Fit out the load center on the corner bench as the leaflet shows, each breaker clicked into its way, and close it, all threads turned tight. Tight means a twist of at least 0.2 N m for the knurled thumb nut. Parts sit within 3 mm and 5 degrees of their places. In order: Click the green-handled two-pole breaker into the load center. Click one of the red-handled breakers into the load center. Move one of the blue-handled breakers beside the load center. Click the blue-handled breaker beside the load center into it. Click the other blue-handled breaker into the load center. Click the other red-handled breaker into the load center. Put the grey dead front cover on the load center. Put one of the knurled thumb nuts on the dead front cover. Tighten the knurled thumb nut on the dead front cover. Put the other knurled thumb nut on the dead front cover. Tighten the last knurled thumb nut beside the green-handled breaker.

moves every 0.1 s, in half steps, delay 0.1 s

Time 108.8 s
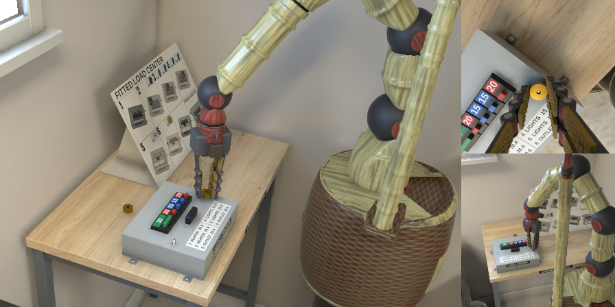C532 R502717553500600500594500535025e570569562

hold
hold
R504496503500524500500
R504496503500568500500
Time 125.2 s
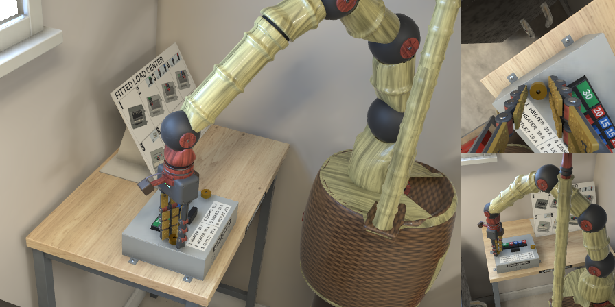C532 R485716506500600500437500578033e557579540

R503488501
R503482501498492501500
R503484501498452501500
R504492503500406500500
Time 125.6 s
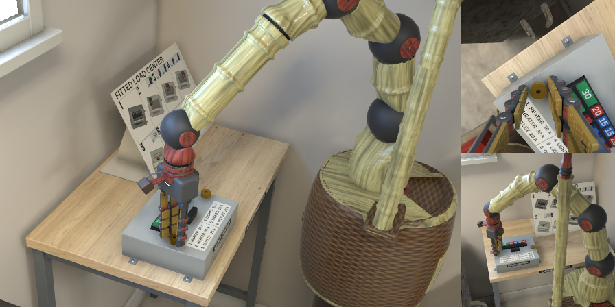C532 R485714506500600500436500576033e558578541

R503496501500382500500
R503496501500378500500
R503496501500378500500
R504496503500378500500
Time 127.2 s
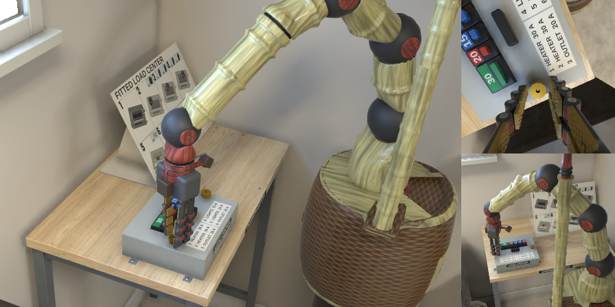C532 R485714506500600500580500439033e558578541

R503496501500378500500
R501496502500378500500
R503496501500378500500
R503498501500378500500
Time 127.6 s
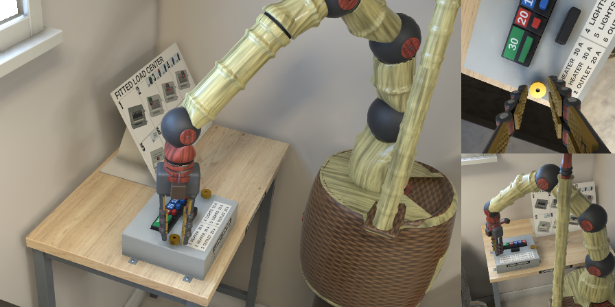C532 R485714506500600500598500522033e558578541

R503504501500378500500
R503512501500384500500
R503510501500426500500
R503502501498470501500
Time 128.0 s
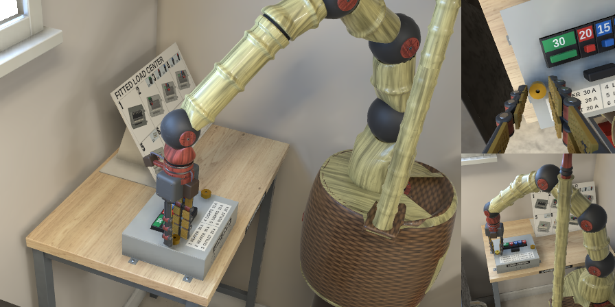C532 R485715506500600500547500588033e557578541

hold
hold
R503496501500502500487
R503496501
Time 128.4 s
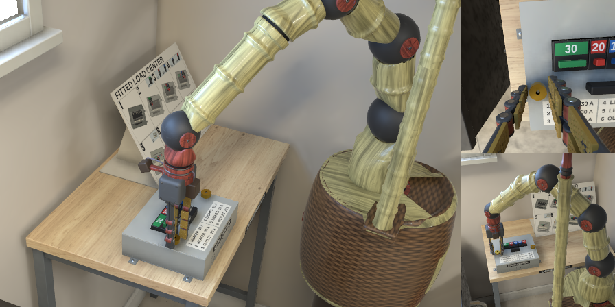C532 R485716506500600500535500594033e557579541

hold
hold
hold
hold
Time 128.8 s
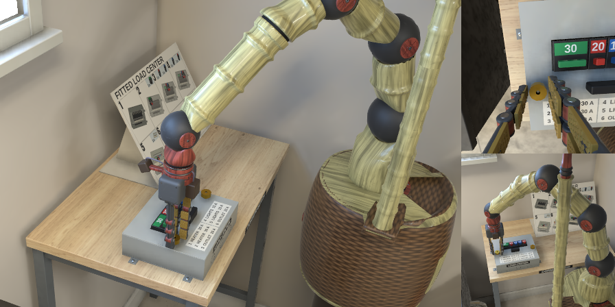C532 R485716506500600500536500593030e557579541

hold
hold
R504496503500508500495
R504496503500548500500
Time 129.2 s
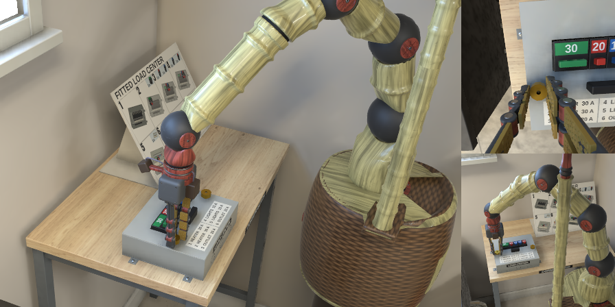C532 R485716506500600500536500593024e557579541

R504496503500592500500
R504496503502618499500
R504496503502622499500
R504496503500624500500
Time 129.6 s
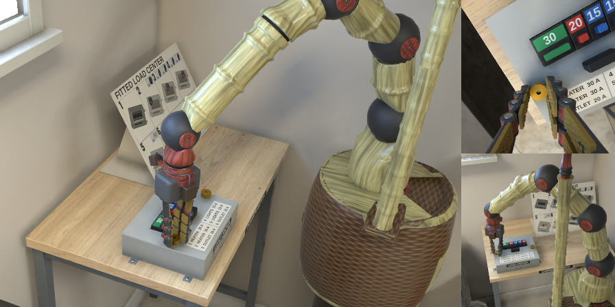C532 R485716506500600500578500562024e557579541

R505496502500622500500
R505496502500622500500
R505496502500622500500
R505496502500624500500
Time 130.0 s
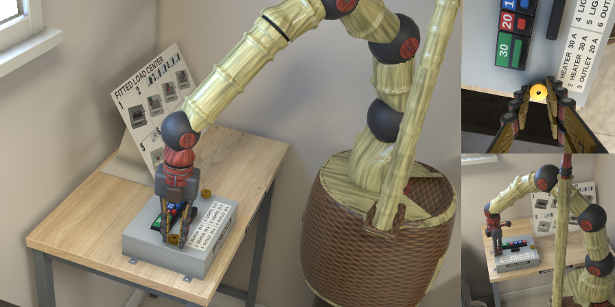C532 R485716506500600500598500480024e557579541

R505496502500624500500
R504496500500622500500
R504496500500622500500
R504496500500622500500
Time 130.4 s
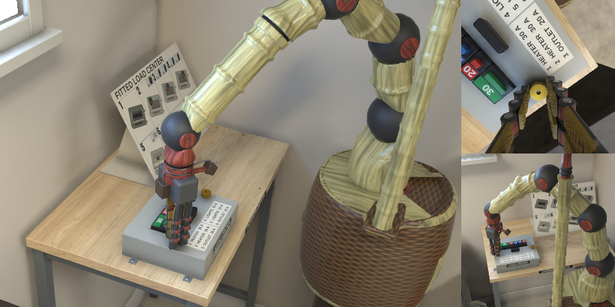C532 R485716506500600500547500412024e557579541

R504496500500622500500
R504496500500622500500
R503496501500622500500
R503496501500622500500
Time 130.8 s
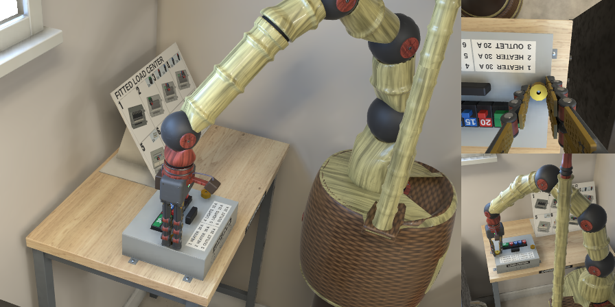C532 R485716506500600500463500407024e557579541

R503496501500624500500
R503496501500624500500
R503496501500622500500
R503496501500622500500
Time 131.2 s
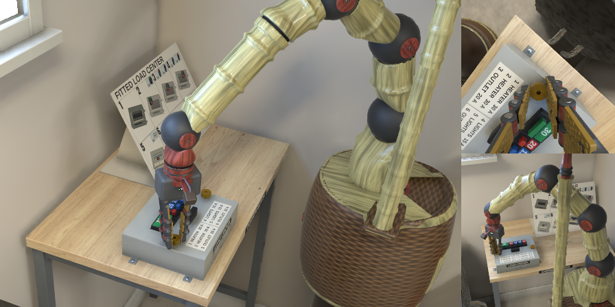C532 R485716506500600500405500469024e557579541

R503496501500622500500
R503496501500622500500
R503496501500614500500
R503496501500574500500
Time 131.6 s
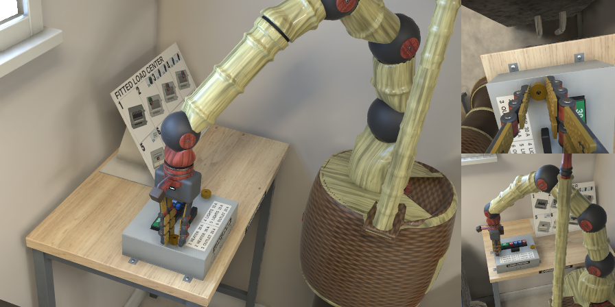C532 R485716506500600500415500553024e557579541

R503494501500530500500
hold
hold
hold
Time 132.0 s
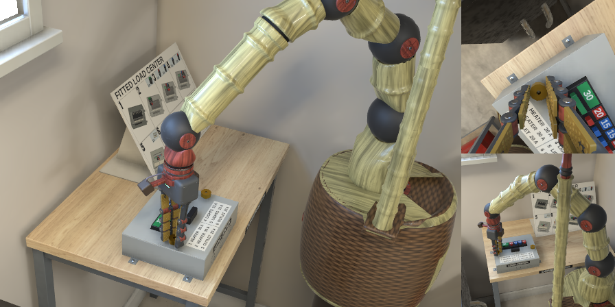C532 R485716506500600500437500578024e557579541

hold
hold
R504492503
hold
hold
R503496501
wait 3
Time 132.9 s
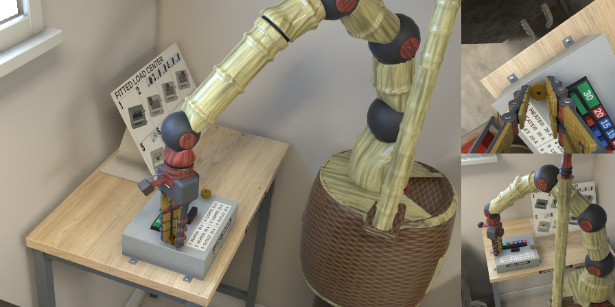C532 R485716506500600500437500578024e557579541

R503496501500500500510
R503494501500500500508
R503492501
hold
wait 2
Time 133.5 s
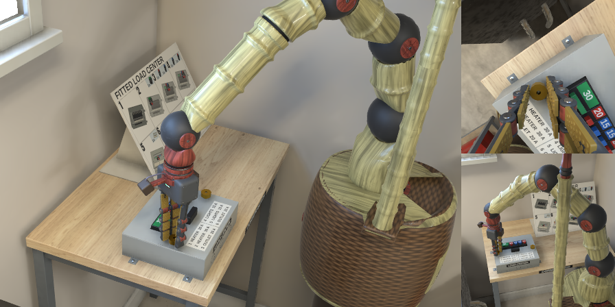C532 R485716506500600500437500578029e557579541

hold
hold
R503494501
R504486503
R504480503500482500500
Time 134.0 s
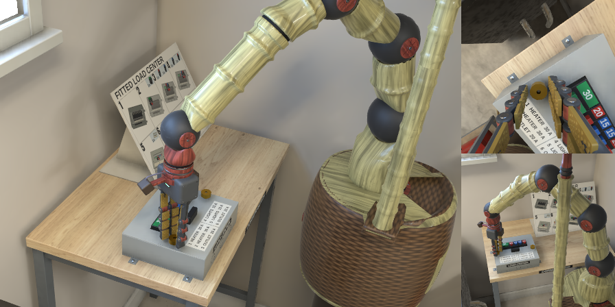C532 R485715506500600500437500578032e557579541

R504486503500438500500
R503494501500398500500
R503498501500380500500
R503496501500378500500
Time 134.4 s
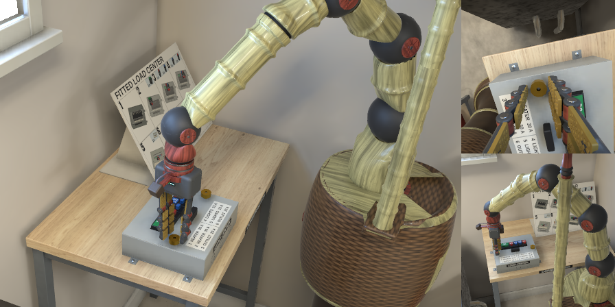C532 R485713506500600500407500538032e558578541

R503496501500378500500
R504496503500378500500
R503496501500378500500
R503496501500378500500
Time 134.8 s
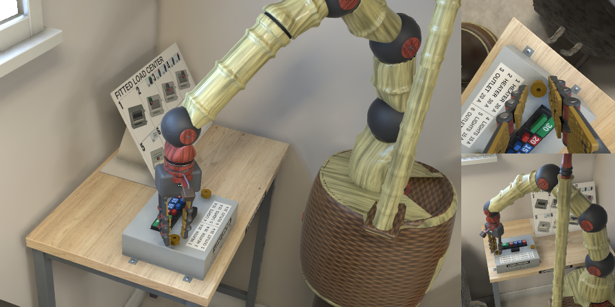C532 R485713506500600500411500454032e558578541

R503496501500378500500
R503496501500378500500
R503496501500378500500
R503496501500378500500
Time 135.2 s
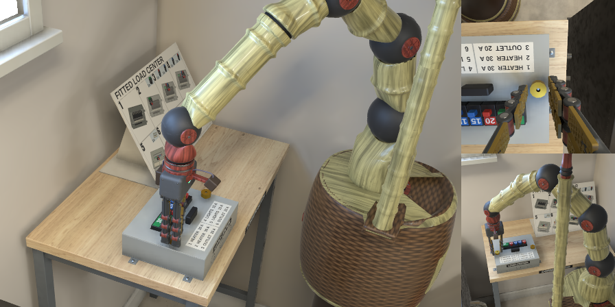C532 R485713506500600500479500402032e558578541

R504498503500378500500
R504498503500378500500
R503496501500378500500
R503496501500376500500
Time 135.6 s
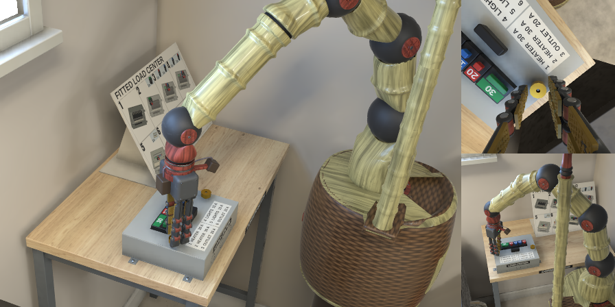C532 R485714506500600500561500421032e558577541

R503496501500376500500
R503496501500378500500
R503496501500378500500
R503496501500378500500
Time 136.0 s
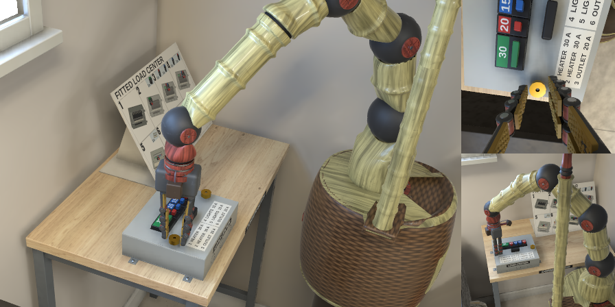C532 R485713506500600500600500496032e558577541

R503496501500378500500
R503500501500378500500
R503508501500378500500
R503512501500396500500
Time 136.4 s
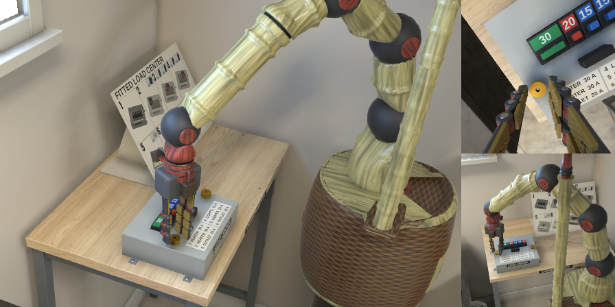C532 R485714506500600500567500574032e558578541

R503506501500440500500
hold
hold
hold
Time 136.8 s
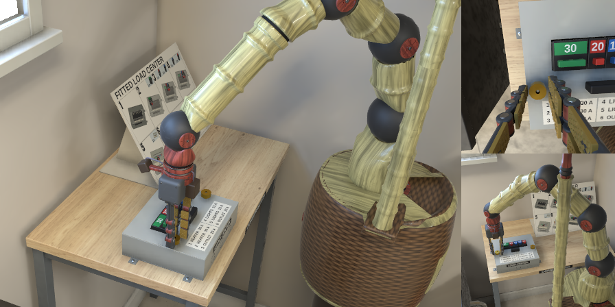C532 R485716506500600500535500594032e557579541

hold
R503498501
hold
R503498501
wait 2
R503496501498500501488
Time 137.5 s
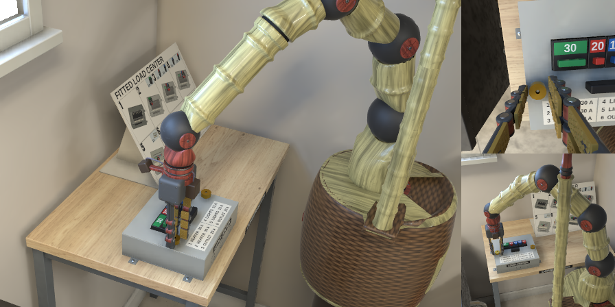C532 R485716506500600500536500593032e557579540

hold
hold
hold
hold
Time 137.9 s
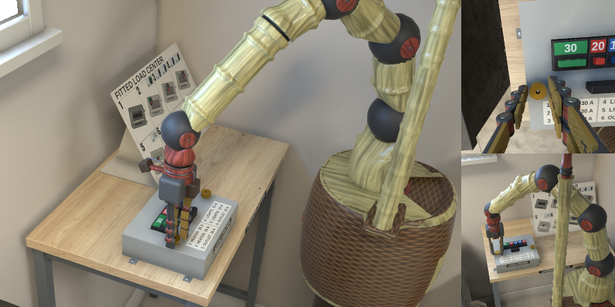C532 R485716506500600500536500593032e557579541

hold
hold
hold
R504496503501500502494
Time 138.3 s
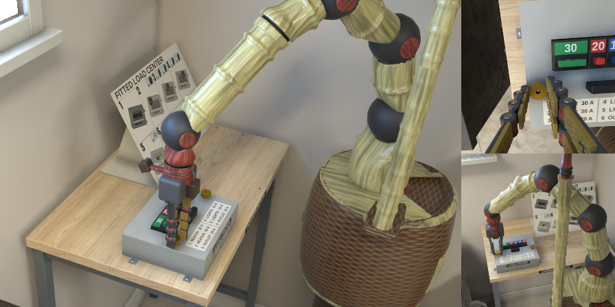C532 R485716506500600500536500593025e557579541

hold
R503496501500518500500
R503496501500562500500
R503496501500602500500
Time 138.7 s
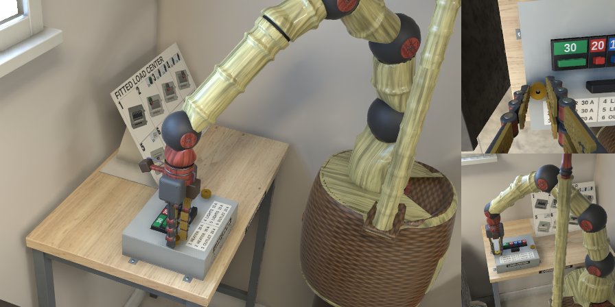C532 R485716506500600500540500592024e557579541

R504496503500620500500
R504496503500622500500
R504496503500622500500
R504496503500622500500
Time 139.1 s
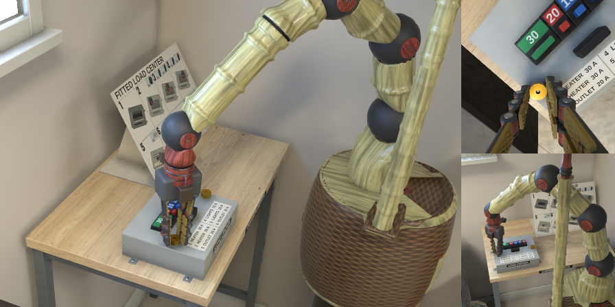C532 R485716506500600500593501537024e557579541

R504496503500622500500
R504496503500622500500
R504496503500622500500
R505496502500622500500
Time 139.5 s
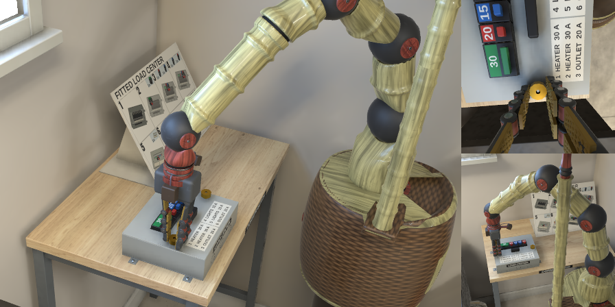C532 R485716506500600500588500453024e557579541

R505496502500622500500
R505496502500622500500
R505496502500624500500
R505496502500624500500
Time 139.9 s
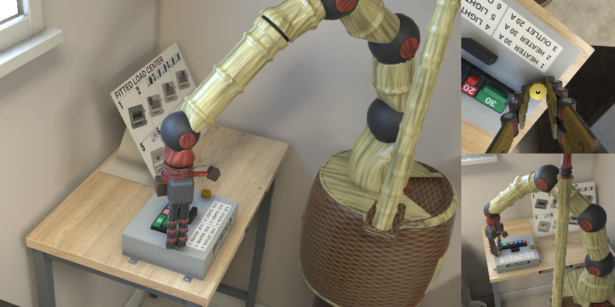C532 R485716506500600500521500402024e557579541

R505496502500622500500
R505496502500622500500
R505496502500622500500
R505496502500622500500
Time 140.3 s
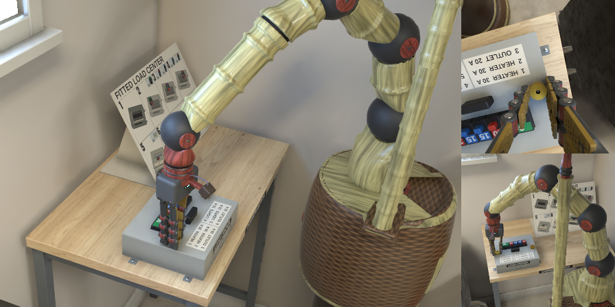C532 R485716506500600500438500421024e557579541

R504496500500622500500
R504496500500622500500
R504496500500622500500
R504496500500624500500
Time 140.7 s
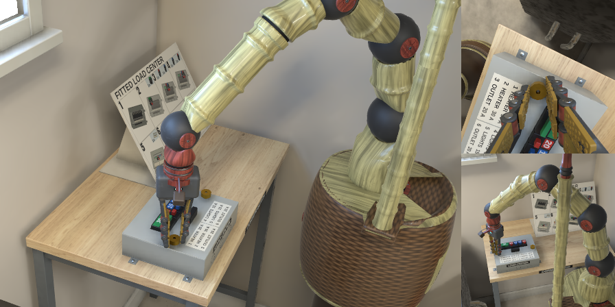C532 R485716506500600500400500496024e557579541

R504496500500624500500
R504496500500604500500
R504496500500560500500
hold
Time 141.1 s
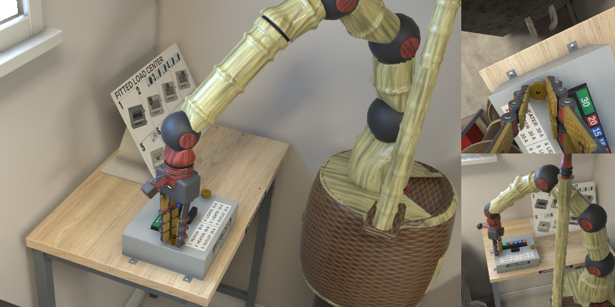C532 R485716506500600500430500572024e557579541

hold
R503496501500498500510
R503496501500498500508
hold
